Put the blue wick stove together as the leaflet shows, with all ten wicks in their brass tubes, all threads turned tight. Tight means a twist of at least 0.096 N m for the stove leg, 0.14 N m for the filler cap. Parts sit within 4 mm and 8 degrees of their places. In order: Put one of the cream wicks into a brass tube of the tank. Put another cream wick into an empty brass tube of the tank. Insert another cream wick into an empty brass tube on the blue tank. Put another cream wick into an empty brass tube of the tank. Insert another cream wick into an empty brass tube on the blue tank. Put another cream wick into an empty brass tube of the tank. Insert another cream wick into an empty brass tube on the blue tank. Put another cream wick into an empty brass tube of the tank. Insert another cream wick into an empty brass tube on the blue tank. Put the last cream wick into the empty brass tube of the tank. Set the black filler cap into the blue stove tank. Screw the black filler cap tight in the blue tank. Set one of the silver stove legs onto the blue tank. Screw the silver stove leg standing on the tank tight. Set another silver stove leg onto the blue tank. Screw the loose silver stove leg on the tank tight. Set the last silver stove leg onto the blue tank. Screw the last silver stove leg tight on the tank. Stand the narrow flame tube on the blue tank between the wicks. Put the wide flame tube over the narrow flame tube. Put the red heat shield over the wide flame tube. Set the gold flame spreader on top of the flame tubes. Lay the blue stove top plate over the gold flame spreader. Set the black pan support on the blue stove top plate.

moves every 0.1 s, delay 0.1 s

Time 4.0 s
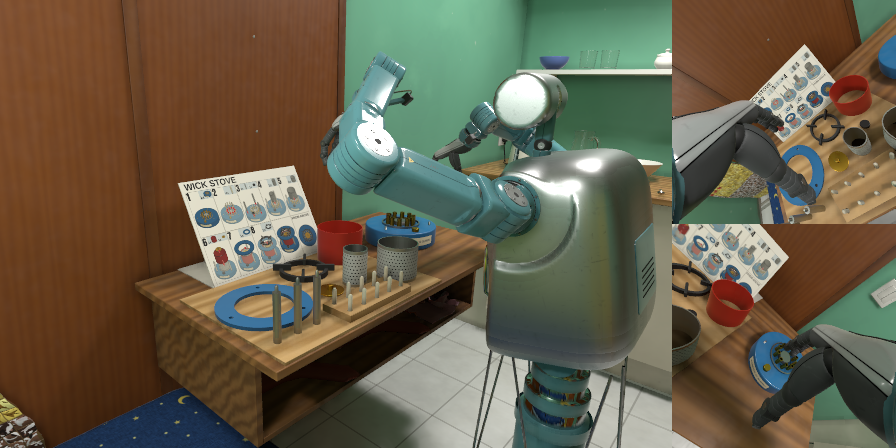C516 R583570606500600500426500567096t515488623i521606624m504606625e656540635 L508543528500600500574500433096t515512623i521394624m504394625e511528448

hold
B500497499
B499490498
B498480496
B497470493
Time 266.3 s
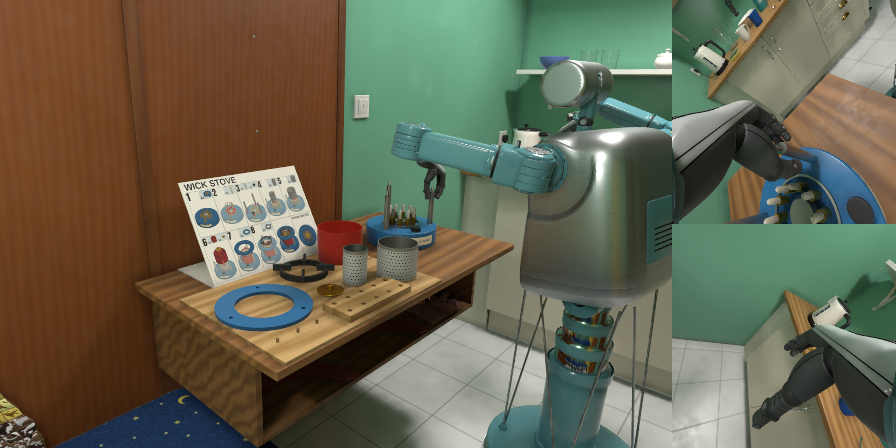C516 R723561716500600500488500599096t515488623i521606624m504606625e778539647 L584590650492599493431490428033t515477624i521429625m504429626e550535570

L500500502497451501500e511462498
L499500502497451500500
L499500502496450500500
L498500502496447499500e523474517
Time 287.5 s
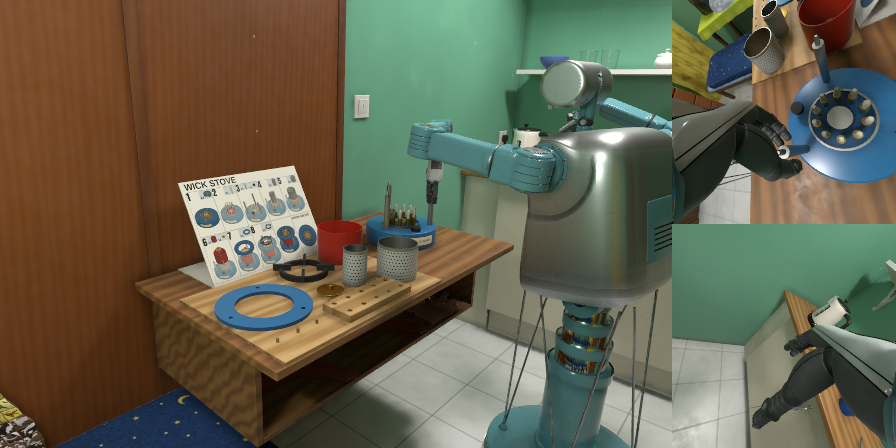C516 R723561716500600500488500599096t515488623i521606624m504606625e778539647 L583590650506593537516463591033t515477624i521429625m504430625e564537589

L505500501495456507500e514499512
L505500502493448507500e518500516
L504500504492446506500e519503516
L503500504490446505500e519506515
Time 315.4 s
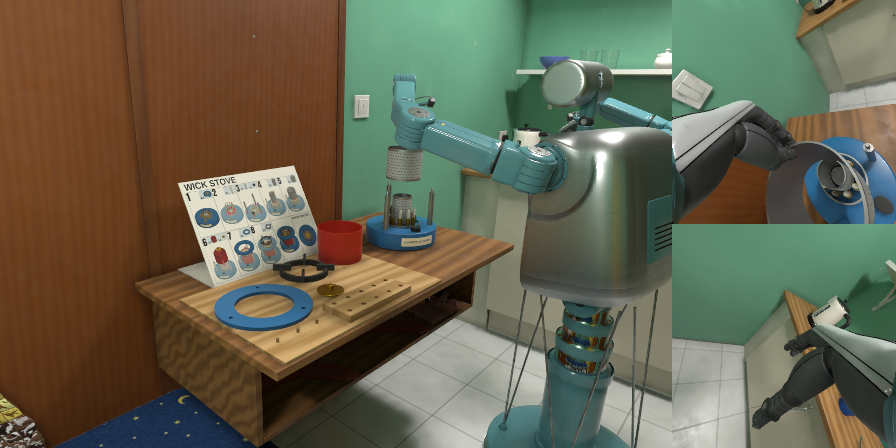C516 R723561716500600500488500599096t515488623i521606624m504606625e778539647 L559550659501600496494496400000t515459623i523449625m506449624e552526570

L502529514
L500525504
L499517501
L500507500
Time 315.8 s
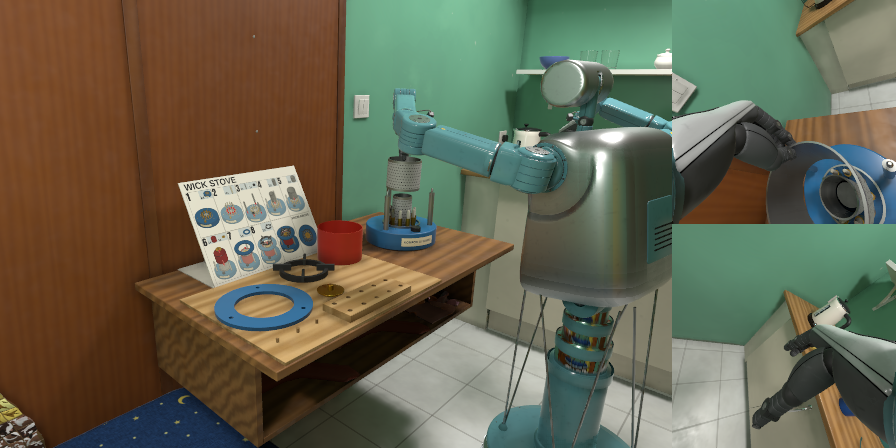C516 R723561716500600500488500599096t515488623i521606624m504606625e778539647 L560561668501600497494497400000t515459623i523449625m506449624e554532576

hold
L500500499
hold
hold
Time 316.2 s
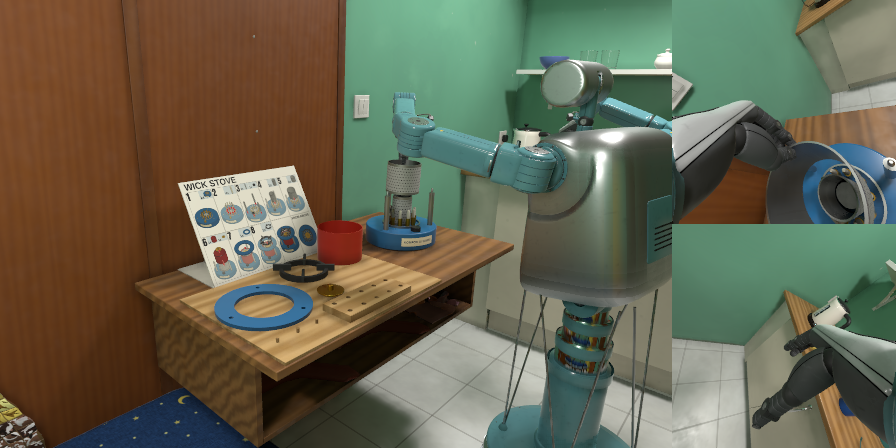C516 R723561716500600500488500599096t515488623i521606624m504606625e778539647 L560563668501600498494498400000t515459623i523449625m506449624e554533575

hold
L499503500499500499500
L499507499499500498500
L500513499
L500518499499500499500
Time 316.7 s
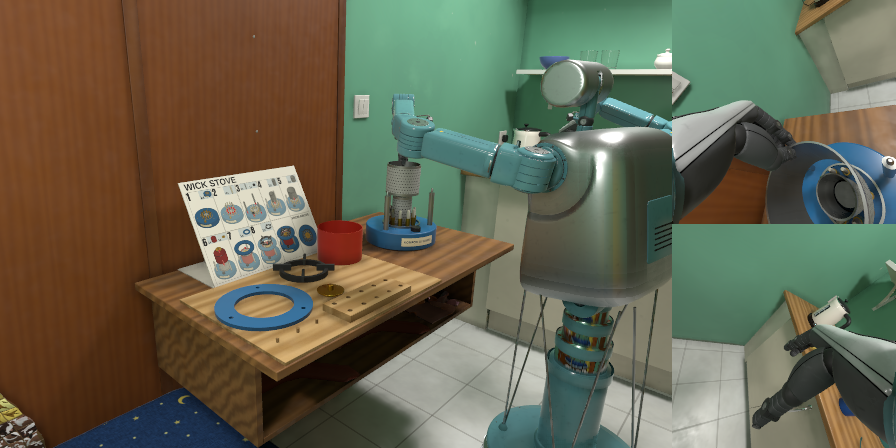C516 R723561716500600500488500599096t515488623i521606624m504606625e778539647 L560565667502600497494497400000t515459623i523449625m506449624e554534575

L500523500
L500524500e497508497
L500524500
L500522500
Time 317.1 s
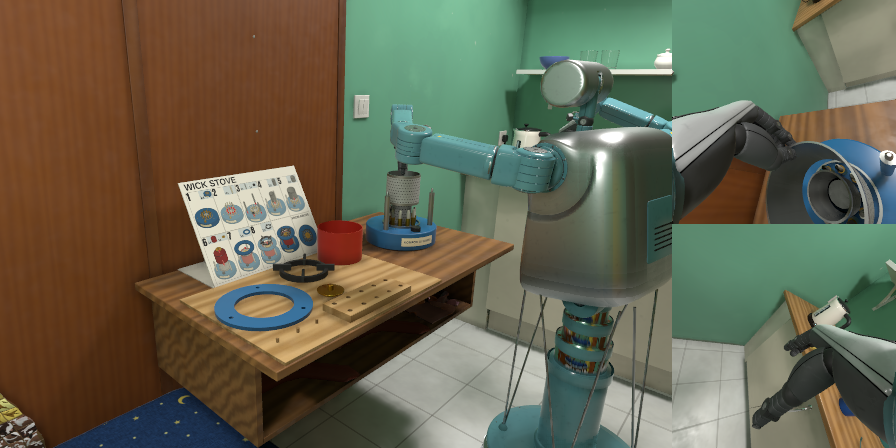C516 R723561716500600500488500599096t515488623i521606624m504606625e778539647 L560574667503600496494496400000t515459623i523449625m506449624e552538575

L500518500
L500512500
L500505500
hold
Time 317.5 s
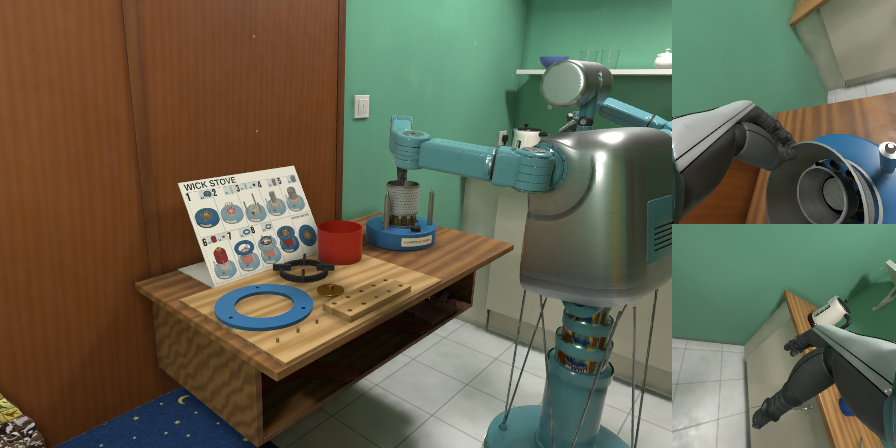C516 R723561716500600500488500599096t515488623i521606624m504606625e778539647 L560582667503600496494496400000t515459623i523449625m506449624e552541574

hold
Lt506460474i493523487m498519488
hold
hold
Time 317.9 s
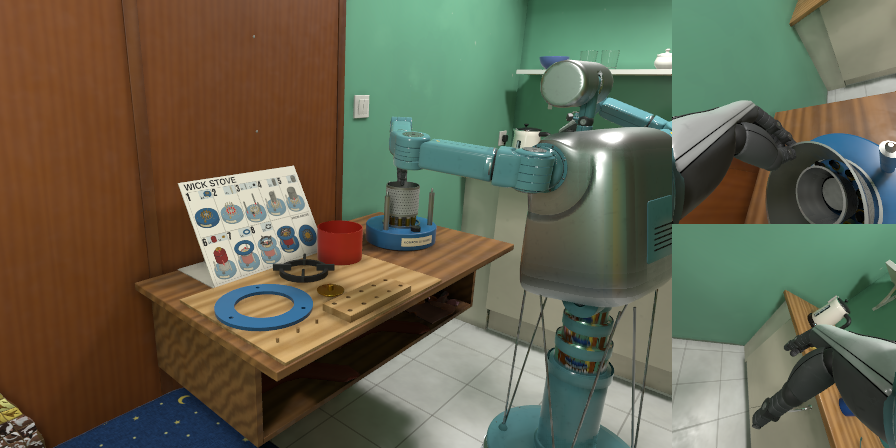C516 R723561716500600500488500599096t515488623i521606624m504606625e778539647 L560582667503600496494496400000t515459623i524450625m506449624e551542574

L500501500
L501503500
hold
L500502500
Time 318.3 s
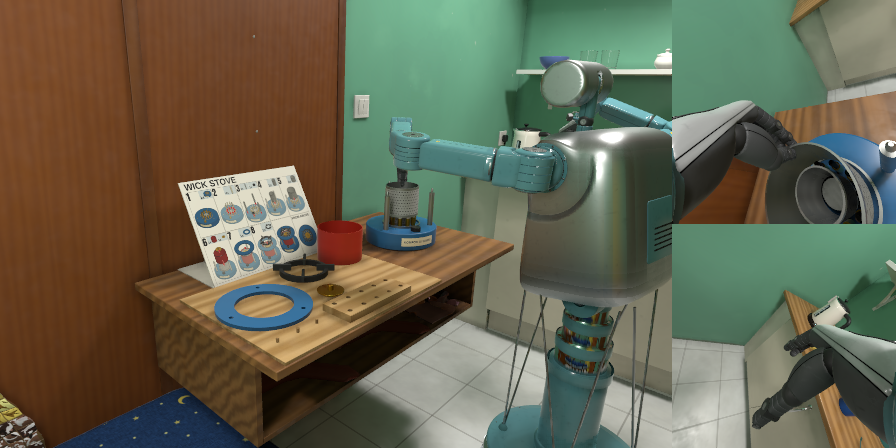C516 R723561716500600500488500599096t515488623i521606624m504606625e778539647 L560583667503600496494496400000t515459623i524450625m506449624e551542574

L500505500
L500510500
L500514500
L500517500
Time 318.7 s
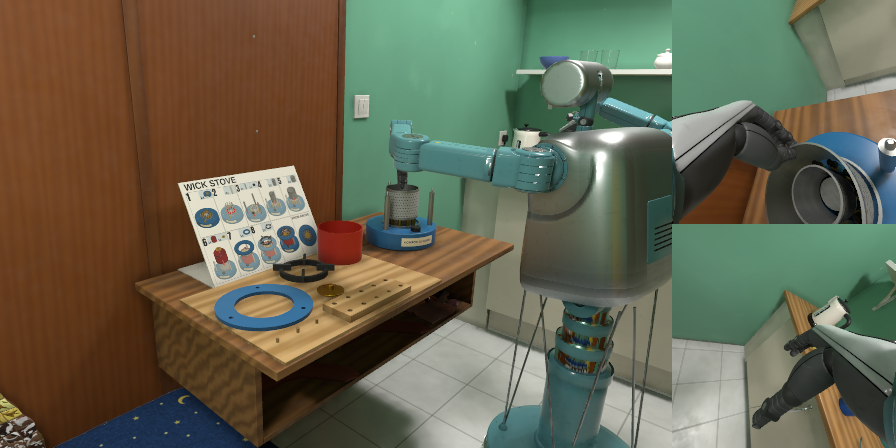C516 R723561716500600500488500599096t515488623i521606624m504606625e778539647 L560585667503600496494496400000t515459623i524450625m506449624e551543574

L500515500
L500510500
hold
hold
